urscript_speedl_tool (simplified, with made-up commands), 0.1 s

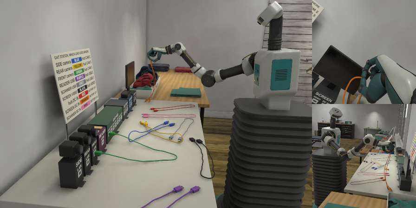R -41 196 1764, -60 80 5, -80 -60 6, 0, tips 18 36 106, 21 49 107, 6 45 63, -10 42 56, -22 42 51. Base. Camera 1325, 1 28 96, 100 -2 0

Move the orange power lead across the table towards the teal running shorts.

speedl(in_tool([-0.004, -0.196, 0.023, 0.38, 0.09, -0.02]), a=5)
rq_move(255)
set_thumb([0.000, 0.000, 0.000])
set_index([0.000, 0.000, 0.000])
set_middle([0.000, 0.000, 0.000])
set_ring([0.000, 0.000, 0.000])
set_little([0.000, 0.000, 0.000])
set_base([0.000, 0.000, 0.00])
